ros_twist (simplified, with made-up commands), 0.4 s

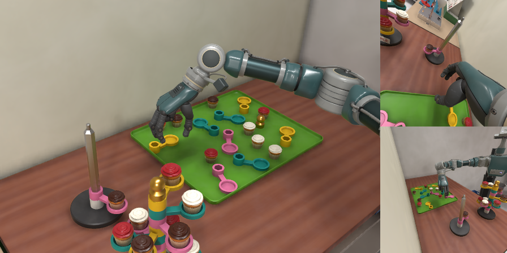R 607 -413 146, -2 4 -100, 85 52 0, 51, tips 15 14 124, 24 80 125, 6 80 125, -10 40 66, -21 39 60. Base. Camera 430 473 778, 13 -82 -56, -98 -18 4

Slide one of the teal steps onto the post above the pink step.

twist: {linear: {x: -0.017, y: -0.219, z: -0.017}, angular: {x: 0.15, y: 0.06, z: -0.70}}
gripper: {position: 0.051}
thumb: {thumb_x: 0.000, thumb_y: 0.000, thumb_z: 0.000}
index: {index_x: 0.000, index_y: 0.000, index_z: 0.000}
middle: {middle_x: 0.000, middle_y: 0.000, middle_z: 0.000}
ring: {ring_x: 0.000, ring_y: 0.000, ring_z: 0.000}
little: {little_x: 0.000, little_y: 0.000, little_z: 0.000}
cmd_vel: {linear: {x: 0.000, y: 0.000}, angular: {z: 0.000}}
